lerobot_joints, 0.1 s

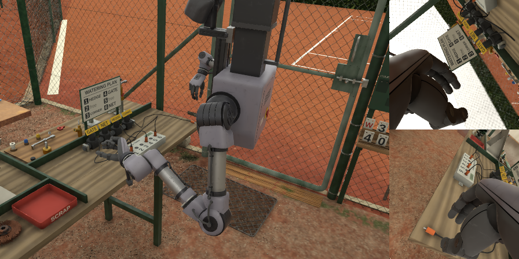R joints 24 66 71 99 -107 -84, 399 -594 163, -4 2 -100, 21 98 1, 33, tips 15 23 124, 23 71 125, 5 70 125, -11 40 66, -27 38 59. L joints -17 17 138 45 -31 -107, 486 242 208, 99 16 -5, -16 98 -8, 33, tips 15 -23 124, 23 -70 125, 5 -71 125, -11 -40 66, -27 -38 60. Torso joints 474. Base. Camera -226 1145 893, 30 -83 -46, -93 -37 7
{"right_j1.pos": 23.8, "right_j2.pos": 65.8, "right_j3.pos": 71.0, "right_j4.pos": 98.7, "right_j5.pos": -107.4, "right_j6.pos": -83.9, "right_grip.pos": 34, "right_thumb_x.pos": 15.0, "right_thumb_y.pos": 22.6, "right_thumb_z.pos": 124.0, "right_index_x.pos": 22.6, "right_index_y.pos": 70.7, "right_index_z.pos": 125.3, "right_middle_x.pos": 5.0, "right_middle_y.pos": 70.1, "right_middle_z.pos": 125.3, "right_ring_x.pos": -11.3, "right_ring_y.pos": 40.1, "right_ring_z.pos": 65.8, "right_little_x.pos": -27.1, "right_little_y.pos": 37.7, "right_little_z.pos": 59.2, "left_j1.pos": -17.2, "left_j2.pos": 17.1, "left_j3.pos": 138.2, "left_j4.pos": 44.9, "left_j5.pos": -31.0, "left_j6.pos": -107.2, "left_grip.pos": 34, "left_thumb_x.pos": 15.2, "left_thumb_y.pos": -23.0, "left_thumb_z.pos": 124.5, "left_index_x.pos": 22.6, "left_index_y.pos": -70.4, "left_index_z.pos": 125.1, "left_middle_x.pos": 5.0, "left_middle_y.pos": -71.0, "left_middle_z.pos": 125.0, "left_ring_x.pos": -11.3, "left_ring_y.pos": -40.4, "left_ring_z.pos": 65.7, "left_little_x.pos": -27.0, "left_little_y.pos": -37.6, "left_little_z.pos": 59.6, "t1.pos": 474.3, "forward.pos": 0.0, "left.pos": 0.0, "turn_left.pos": 0.0}

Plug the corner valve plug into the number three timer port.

{"right_j1.pos": 23.9, "right_j2.pos": 66.1, "right_j3.pos": 70.5, "right_j4.pos": 98.7, "right_j5.pos": -107.6, "right_j6.pos": -84.3, "right_grip.pos": 34, "right_thumb_x.pos": 15.1, "right_thumb_y.pos": 22.6, "right_thumb_z.pos": 123.9, "right_index_x.pos": 22.5, "right_index_y.pos": 70.8, "right_index_z.pos": 125.2, "right_middle_x.pos": 5.0, "right_middle_y.pos": 70.1, "right_middle_z.pos": 125.3, "right_ring_x.pos": -11.6, "right_ring_y.pos": 40.2, "right_ring_z.pos": 65.3, "right_little_x.pos": -27.4, "right_little_y.pos": 38.0, "right_little_z.pos": 58.7, "left_j1.pos": -17.2, "left_j2.pos": 15.9, "left_j3.pos": 138.4, "left_j4.pos": 44.8, "left_j5.pos": -31.7, "left_j6.pos": -108.0, "left_grip.pos": 34, "left_thumb_x.pos": 15.1, "left_thumb_y.pos": -23.3, "left_thumb_z.pos": 124.4, "left_index_x.pos": 22.3, "left_index_y.pos": -71.0, "left_index_z.pos": 125.1, "left_middle_x.pos": 5.0, "left_middle_y.pos": -71.5, "left_middle_z.pos": 125.3, "left_ring_x.pos": -11.7, "left_ring_y.pos": -40.3, "left_ring_z.pos": 65.8, "left_little_x.pos": -27.2, "left_little_y.pos": -37.2, "left_little_z.pos": 60.0, "t1.pos": 474.3, "forward.pos": 8.5, "left.pos": 24.3, "turn_left.pos": 2.3}
